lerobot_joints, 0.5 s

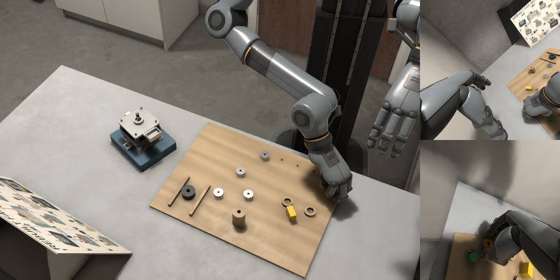R joints 18 29 -56 99 21 -49 18, 489 -7 31, -1 -1 -100, 71 70 -1, 30, tips 17 24 124, 26 70 125, 6 70 125, -13 41 66. L joints 24 8 -24 123 10 -103 17, 522 61 316, 0 0 -100, -93 36 0, 96, tips 17 13 122, 29 -106 123, 6 -107 125, -18 -107 121. Torso joints 776. Base. Camera 1204 -129 1038, -62 -16 -77, -22 98 -3
{"right_j1.pos": 18.3, "right_j2.pos": 29.2, "right_j3.pos": -56.0, "right_j4.pos": 98.7, "right_j5.pos": 20.9, "right_j6.pos": -48.9, "right_j7.pos": 17.5, "right_grip.pos": 31, "right_thumb_x.pos": 16.7, "right_thumb_y.pos": 23.8, "right_thumb_z.pos": 123.8, "right_index_x.pos": 25.6, "right_index_y.pos": 70.3, "right_index_z.pos": 124.6, "right_middle_x.pos": 5.6, "right_middle_y.pos": 69.9, "right_middle_z.pos": 124.9, "right_ring_x.pos": -13.1, "right_ring_y.pos": 40.6, "right_ring_z.pos": 66.5, "left_j1.pos": 23.5, "left_j2.pos": 7.7, "left_j3.pos": -24.5, "left_j4.pos": 123.3, "left_j5.pos": 10.3, "left_j6.pos": -103.0, "left_j7.pos": 17.4, "left_grip.pos": 100, "left_thumb_x.pos": 16.9, "left_thumb_y.pos": 12.6, "left_thumb_z.pos": 122.0, "left_index_x.pos": 29.1, "left_index_y.pos": -106.0, "left_index_z.pos": 123.5, "left_middle_x.pos": 5.6, "left_middle_y.pos": -106.9, "left_middle_z.pos": 124.6, "left_ring_x.pos": -18.0, "left_ring_y.pos": -107.0, "left_ring_z.pos": 121.0, "t1.pos": 775.7, "forward.pos": 0.0, "left.pos": 0.0, "turn_left.pos": 0.0}

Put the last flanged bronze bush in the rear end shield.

{"right_j1.pos": 18.3, "right_j2.pos": 29.2, "right_j3.pos": -56.0, "right_j4.pos": 98.7, "right_j5.pos": 20.8, "right_j6.pos": -48.9, "right_j7.pos": 17.5, "right_grip.pos": 17, "right_thumb_x.pos": 16.8, "right_thumb_y.pos": 31.3, "right_thumb_z.pos": 123.9, "right_index_x.pos": 25.5, "right_index_y.pos": 64.0, "right_index_z.pos": 124.7, "right_middle_x.pos": 5.6, "right_middle_y.pos": 62.5, "right_middle_z.pos": 124.9, "right_ring_x.pos": -13.2, "right_ring_y.pos": 40.6, "right_ring_z.pos": 66.6, "left_j1.pos": 23.5, "left_j2.pos": 7.7, "left_j3.pos": -24.5, "left_j4.pos": 123.3, "left_j5.pos": 10.3, "left_j6.pos": -103.0, "left_j7.pos": 17.4, "left_grip.pos": 100, "left_thumb_x.pos": 16.8, "left_thumb_y.pos": 12.6, "left_thumb_z.pos": 122.0, "left_index_x.pos": 29.1, "left_index_y.pos": -106.0, "left_index_z.pos": 123.5, "left_middle_x.pos": 5.6, "left_middle_y.pos": -106.9, "left_middle_z.pos": 124.6, "left_ring_x.pos": -18.0, "left_ring_y.pos": -107.0, "left_ring_z.pos": 121.0, "t1.pos": 775.7, "forward.pos": 0.0, "left.pos": 0.0, "turn_left.pos": 0.0}
